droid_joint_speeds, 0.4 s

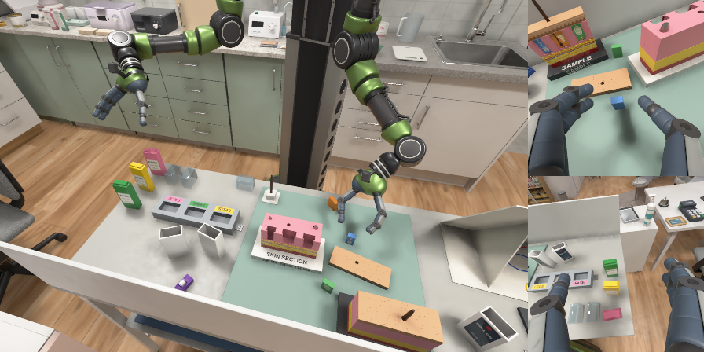R joints 29 3 91 64 -96 26, 581 -288 256, 77 28 -58, 34 -94 0, 126, tips 0 -75 146, 12 74 147, -12 74 147. L joints 58 -11 78 52 -83 -12, 399 403 82, 81 12 -57, -4 -97 -26, 62, tips 0 40 146, 12 -39 147, -12 -39 147. Torso joints 830. Base. Camera 877 432 660, -58 -41 -70, -58 82 0

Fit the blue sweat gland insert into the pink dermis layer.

[0.00, 0.00, 0.00, 0.00, 0.00, 0.00, 0.00, 0.000, 0.000, 0.000, 0.000, 0.000, 0.000, 0.000, 0.000, 0.000, -0.09, 0.16, -0.37, 0.06, 0.19, -0.12, 0.69, 0.000, -0.017, -0.001, 0.000, 0.012, -0.001, 0.000, 0.015, 0.000, 0.000, 0.000, 0.000, 0.000]
